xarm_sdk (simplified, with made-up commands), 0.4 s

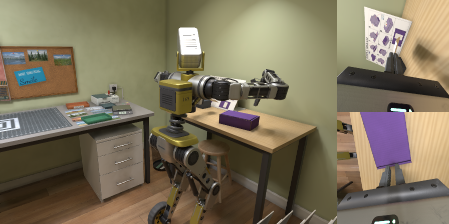R 517 -160 172, -5 25 -97, 99 17 0, 13. L 501 247 140, 97 4 -23, -23 -1 -97, 0. Base. Camera -828 -871 531, 61 74 -29, 78 -63 1
right.set_servo_cartesian([517.2, -160.5, 171.8, -179.8, -14.8, 99.7])
right.set_gripper_position(99)
left.set_servo_cartesian([501.1, 247.2, 140.1, -103.5, 0.1, -87.5])
left.set_gripper_position(0)
base.move(0.0, 0.0, 0.0)

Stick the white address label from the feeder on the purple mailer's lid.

right.set_servo_cartesian([517.5, -160.7, 171.9, -179.8, -14.9, 99.7])
left.set_servo_cartesian([489.0, 158.2, 140.2, -103.9, -0.2, -85.9])
base.move(-0.1, 0.0, 0.0)
